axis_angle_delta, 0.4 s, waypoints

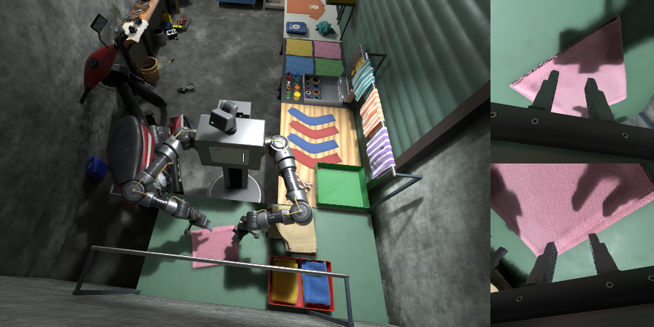R 468 -103 877, 14 36 -92, -22 -90 -38, 46. L 514 70 876, 26 -31 -92, 84 -39 37, 38. Base. Camera 771 124 2278, -48 -3 -88, -9 100 2

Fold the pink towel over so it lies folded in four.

right position: -1.3 4.8 -0.5; rotation: -0.26 -0.44 0.86 25.1; gripper: 4.9
left position: 3.2 0.8 -0.6; rotation: 0.44 -0.20 -0.88 16.8
base: 0.0 0.0 0.0
